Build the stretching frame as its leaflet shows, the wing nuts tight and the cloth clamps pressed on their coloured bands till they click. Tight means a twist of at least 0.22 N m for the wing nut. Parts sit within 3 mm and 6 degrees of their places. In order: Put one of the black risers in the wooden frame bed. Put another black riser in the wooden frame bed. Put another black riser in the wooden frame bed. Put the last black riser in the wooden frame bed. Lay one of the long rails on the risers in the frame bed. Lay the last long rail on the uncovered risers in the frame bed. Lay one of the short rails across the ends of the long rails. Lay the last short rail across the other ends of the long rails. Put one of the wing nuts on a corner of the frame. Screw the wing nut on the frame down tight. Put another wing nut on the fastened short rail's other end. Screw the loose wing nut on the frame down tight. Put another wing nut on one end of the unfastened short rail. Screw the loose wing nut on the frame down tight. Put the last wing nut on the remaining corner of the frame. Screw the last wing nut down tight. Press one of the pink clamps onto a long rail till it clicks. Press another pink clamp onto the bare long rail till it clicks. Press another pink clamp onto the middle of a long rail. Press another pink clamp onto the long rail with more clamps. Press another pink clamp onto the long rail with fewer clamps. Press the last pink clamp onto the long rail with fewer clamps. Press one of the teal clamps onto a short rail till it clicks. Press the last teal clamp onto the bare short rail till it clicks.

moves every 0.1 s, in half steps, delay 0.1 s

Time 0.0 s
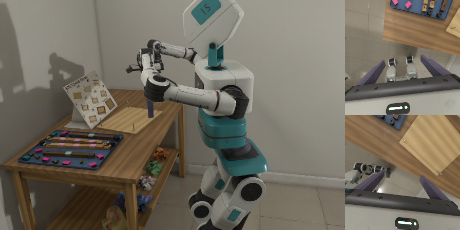C521 R472647724500600500489500599128e532605762 L468640631500600500489500599128e481588559

hold
R500494500e500494500 L500494500
R500482500e500480500 L500482500e500482500
R500464500e500468500 L500464500e500466500
R500454500e496462500 L500454500e501456502
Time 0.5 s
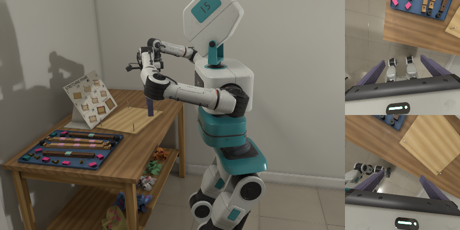C521 R472642724500600500489500599128e531601762 L468636631500600500489500599128e481584559

R500448500e493462499 L500450500e501454502
R500454500e497460499 L500454500e501456502
R500462500e502458499 L500462500e500460500
R500476500e507458501 L500476500e499468498
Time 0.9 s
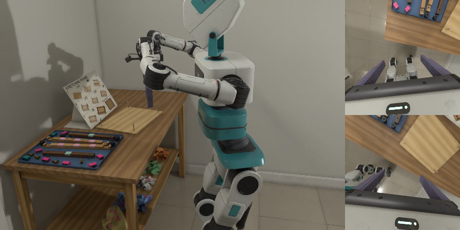C521 R472632724500600500489500599128e531592762 L468626631500600500489500599128e481575559

hold
hold
L500500500
hold
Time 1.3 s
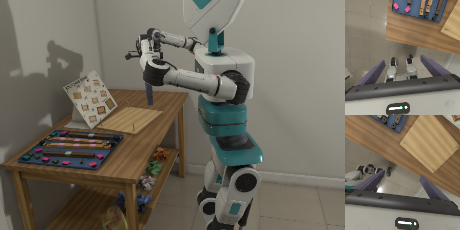C521 R472631724500600500489500599128e531589762 L468625631500600500489500599128e481573559

hold
hold
L495502494500498500500
L485508483501496502500
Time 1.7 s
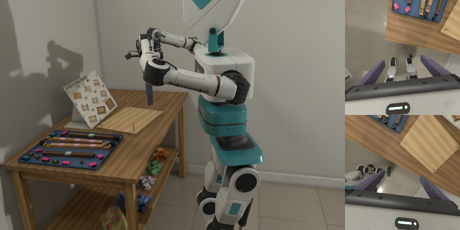C521 R472631724500600500489500599128e531589762 L468625631500600500488500599128e481573558

L475516470501492502500
L463522456503486501500e503508456
L454528440504482503500e508506443
L449536422502480504500e512514432
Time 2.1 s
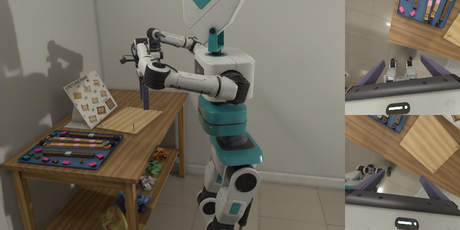C521 R472631724500600500489500599128e532589762 L460629621498600502479498598128e482575549

L449544407502478504500e518518422
L450552395502476504500e526520415
L455558382501474502500e533524411
L465566371499474503500e541528409
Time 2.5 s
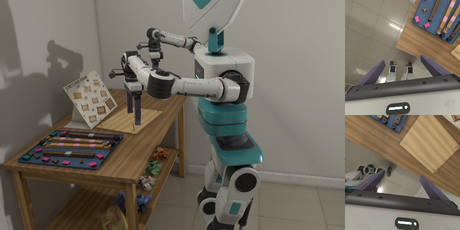C521 R472631724500600500489500599128e532589762 L449640599496600502462496592128e487580531

L477572365498474501500e552526409
L493574361500474500500e560528412
L507574361499474498500e565528418
L519574364497474499500e572526423
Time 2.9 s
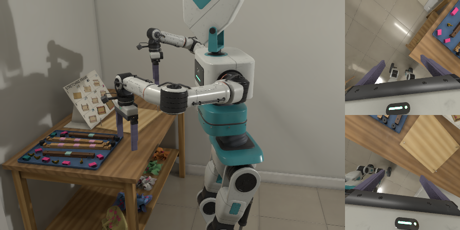C521 R472631724500600500489500599128e532589762 L447657569496600502444496583128e500586512

L533574374497474499500e573522434
L544570384498478496500e574518442
L550564396500480496500e575522448
Re500500500 L552556411498482496500e569518458
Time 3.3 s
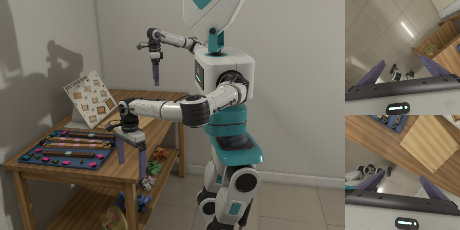C521 R472631724500600500489500599128e532589762 L456672543497600501430498572128e517591498

L551548427498484496500e560512469
L546540443498488496500e551512476
L538530455499490498500e541508483
L528520471499492498500e528502489
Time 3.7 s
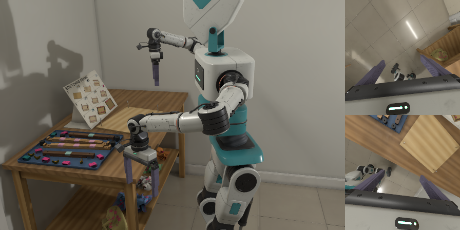C521 R472631724500600500489500599128e532589762 L466681530499600500424499565128e529593493

L516512483
hold
hold
hold
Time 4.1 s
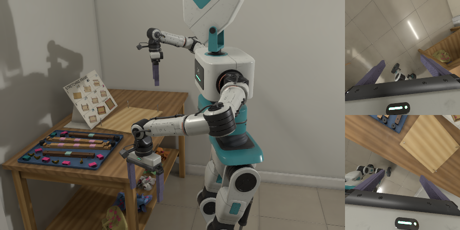C521 R472631724500600500489500599128e532589762 L468683528500600500423500563128e530594492

B500500498
B501500492
B503500483
B504500474
R501500502 B505500465
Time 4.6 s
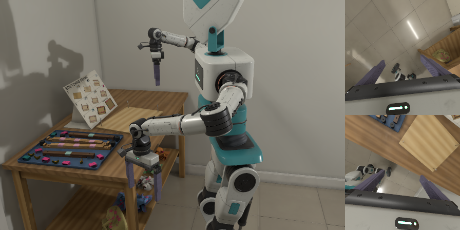C521 R474631727500600500492500600128e537589763 L464683531500600500425500566128e523594493

B507500457
L498500501 B508500450
B509499443
B510499437
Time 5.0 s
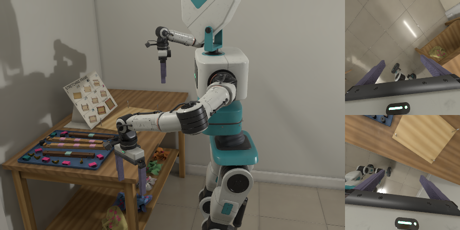C521 R486631738500600500506500600128e555588765 L448683545500600500435500576128e500594501

R501502502 L501500502 B511499432
B511499427
R503500500 L500500500 B512499423
B512499421
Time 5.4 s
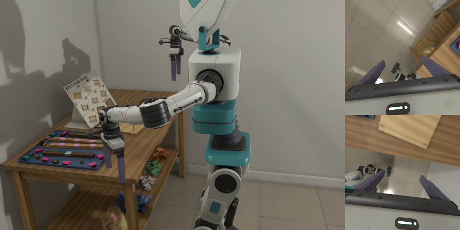C521 R507631752500600500527500596128e581588763 L429683571500600500452500588128e469594517

B512499420
B512499419
B513500419
B513500420
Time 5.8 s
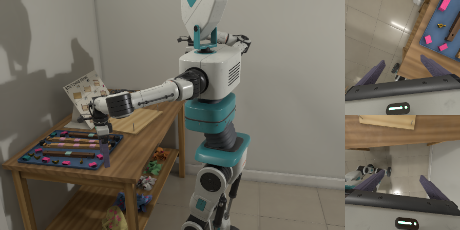C521 R534631761500600500550500587128e608588754 L414683605500600500475500597128e439594543

B512499423
B511499426
B511499431
R500500500 B510499436
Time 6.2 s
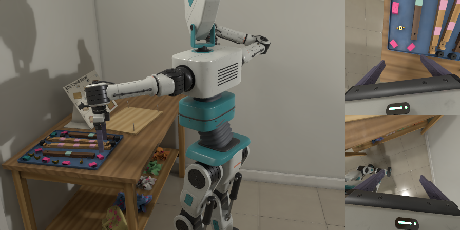C521 R560631764500600500568500573128e631588740 L408683640500600500498500600128e419594573

B509499442
R500500500 B508500448
B507500456
R498500500 B505500464
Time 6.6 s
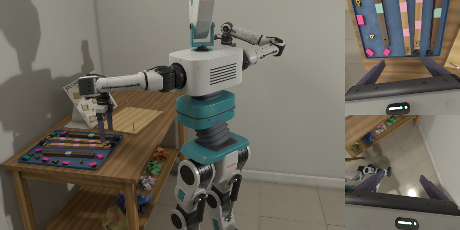C521 R580631762500600500580500560128e644588727 L408683666500600500515500599128e408594596

L500500498 B504500472
R500500500 B503500481
B502500490
R498500500 L498500498
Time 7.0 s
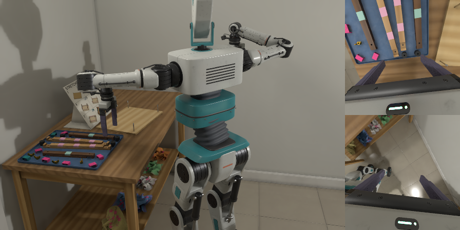C521 R588631760500600500584500554128e649588722 L410683677499600500523500597128e405594605

R498500500
hold
hold
L500500500
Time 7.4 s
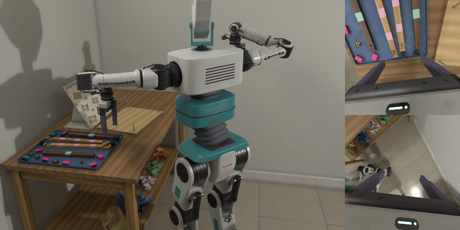C521 R588631760500600500584500554128e648588723 L410683677500600500523500597128e405594605

hold
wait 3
L492486502
L482470504
L472454508
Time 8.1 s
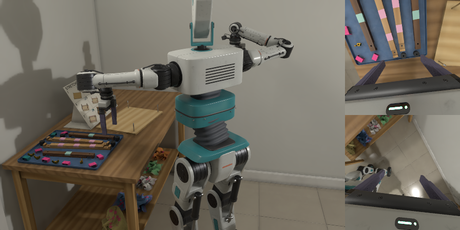C521 R588631760500600500584500554128e648588723 L408679677500600500523500597128e405593604

L466444508
L464440508
L466444508
L472454508
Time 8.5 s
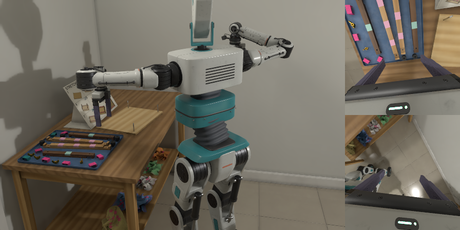C521 R588631760500600500584500554128e648588723 L400667679500600500523500597128e405590604

L480466506
L490482502
hold
hold
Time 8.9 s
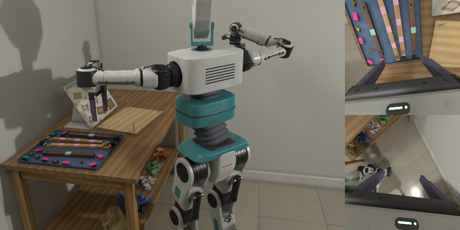C521 R588631760500600500584500554128e648588723 L398662679500600500523500597128e405589605

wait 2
L506518500500492500460
L514538498500484500460
L522556496500476500460
L528570494500468500500e500512504
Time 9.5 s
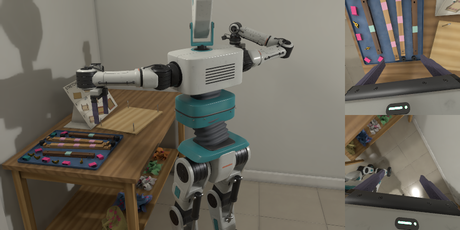C521 R588631760500600500584500554128e648588723 L400670679499600500512500599120e405591605

L534580496500464500460e498514506
L534582496502464500460e500520510
L532582494502466500460e500524510
L528576494502468500469e500524514
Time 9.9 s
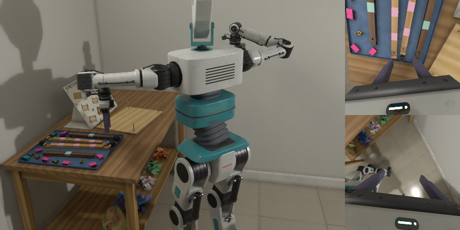C521 R588631760500600500584500554128e648588723 L408688678499600500485500599048e405595607

L522562496500476500500e500520514
L514548498500486500500e500516514
L506526500
L500508500
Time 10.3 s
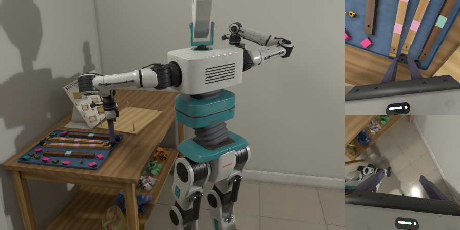C521 R588631760500600500584500554128e648588722 L411698677499600499473500596036e405599610

hold
hold
L500500500
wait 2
L500510500
L500520500
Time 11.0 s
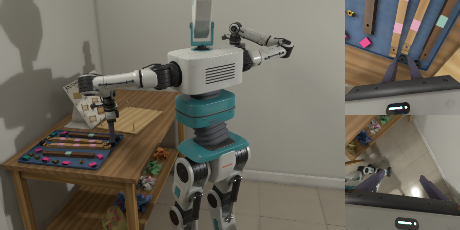C521 R588631760500600500584500554128e648588722 L411699677499600500473500596036e405599610

L500522500
L502518500
hold
L500508498
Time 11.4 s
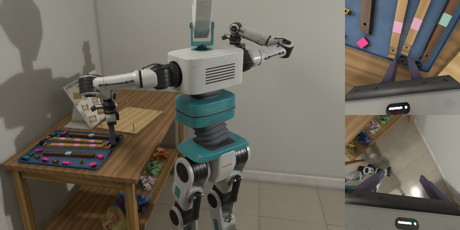C521 R588631760500600500584500554128e648588722 L411703677499600499473500596036e405600611

hold
hold
L500498500500500500464
hold
hold
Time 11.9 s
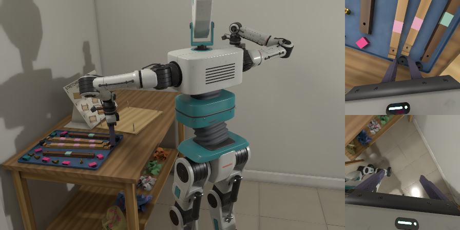C521 R588631760500600500584500554128e648588722 L411703677499600500473500596034e405600611

hold
L500496502
L500478502
L502458504
